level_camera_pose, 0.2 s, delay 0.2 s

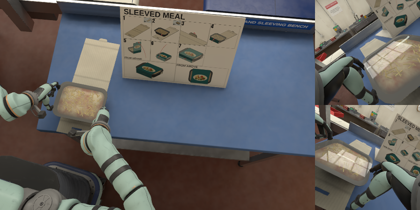R -208 1000 244, -30 95 6, 35 5 94, 61, tips 13 -11 103, 12 91 103, 5 36 63. L -373 1006 330, 25 97 -6, -21 0 -98, 38, tips 11 -5 97, 11 -75 97, 5 -37 61. Base. Camera 1963, 1 96 29, 100 -1 0
R448750311470595506535505594061t500500500i500500500m500500500 L407751332525597494479500402038t500500500i500500500m500500500 B500500500

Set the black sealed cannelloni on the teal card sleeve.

R448752312470595507534504594061i505503499 L407753333525597494479500402037t502500500i502502500
